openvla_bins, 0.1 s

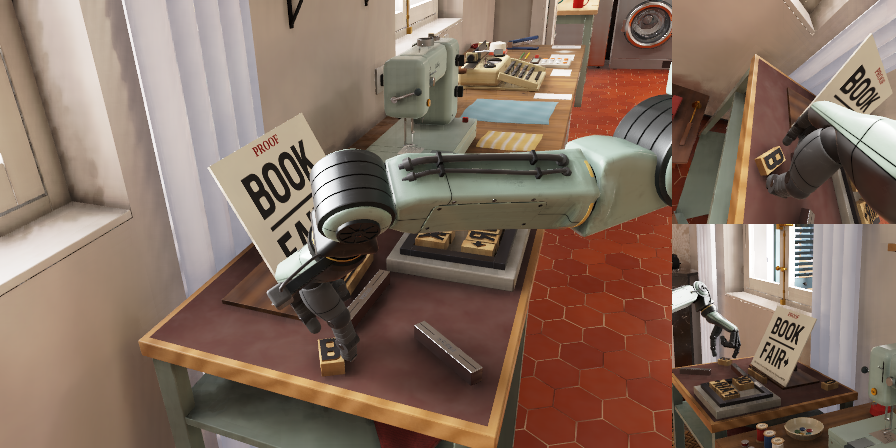R -9 141 708, 27 83 49, -58 -27 77, 37, tips 19 17 148, 19 94 150, 8 53 89, -13 49 80. Base. Camera 484, -6 -90 -44

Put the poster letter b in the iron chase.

128 127 128 121 104 119 83 128 128 128 128 128 128 128 128 128 128 128 128 128 128 128
